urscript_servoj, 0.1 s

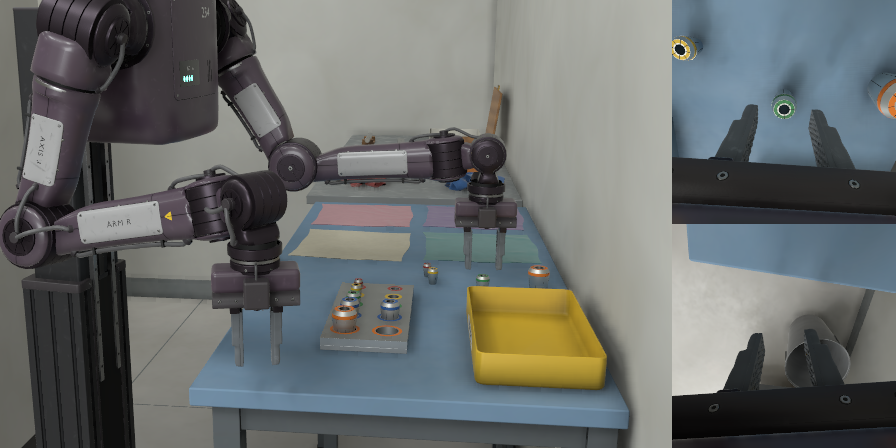R joints -18 5 6 123 24 -107 40, 342 -301 75, 0 1 -100, 93 37 0, 35. L joints 27 2 4 71 0 -98 -85, 588 268 60, 1 0 -100, 99 17 1, 46. Torso joints 845. Base. Camera 698 -1256 493, -25 94 -23, 97 25 0
servoj([-0.3172, 0.0847, 0.1104, 2.1515, 0.4261, -1.8664, 0.7038]) # right
rq_move(173) # right
servoj([0.4758, 0.0402, 0.0713, 1.2384, 0.0020, -1.7064, -1.4842]) # left
rq_move(149) # left
set_torso([0.845])
set_base([0.000, 0.000, 0.0000])

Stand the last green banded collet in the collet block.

servoj([0.4720, 0.0397, 0.0722, 1.1863, -0.0021, -1.6513, -1.4807]) # left
set_base([0.000, 0.000, -0.0001])
